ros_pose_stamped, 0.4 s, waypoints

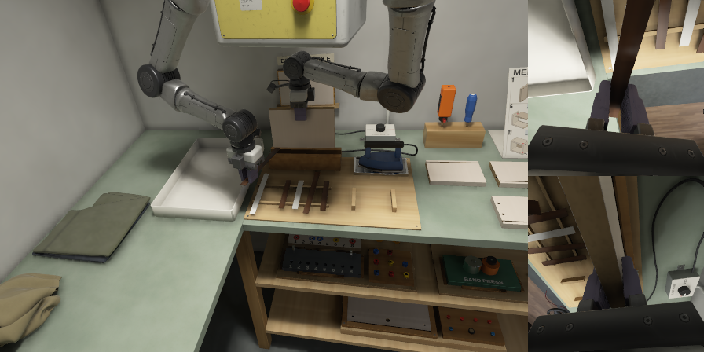R 250 92 208, 1 0 -100, 98 21 1, 18. L -32 162 138, 0 0 -100, -10 -99 0, 17. Base. Camera -798 -334 778, 70 41 -58, 42 -90 -13
right_pose: {position: {x: 0.2505, y: 0.0918, z: 0.2084}, orientation: {x: 0.627, y: 0.779, z: 0.004, w: 0.001}}
right_gripper: {position: 0.0179}
left_pose: {position: {x: -0.0323, y: 0.1618, z: 0.1384}, orientation: {x: 0.999, y: -0.052, z: 0.001, w: 0.001}}
left_gripper: {position: 0.0169}
base: {forward: 0.0000, left: 0.0000, turn_left: 0.000}

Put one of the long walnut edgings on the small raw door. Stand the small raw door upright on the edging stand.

right_pose: {position: {x: 0.2505, y: 0.0898, z: 0.1712}, orientation: {x: 0.628, y: 0.778, z: 0.004, w: 0.002}}
right_gripper: {position: 0.0000}
left_pose: {position: {x: -0.0322, y: 0.1618, z: 0.1385}, orientation: {x: 0.999, y: -0.052, z: 0.002, w: 0.001}}
left_gripper: {position: 0.0000}
base: {forward: -0.0001, left: 0.0000, turn_left: 0.000}
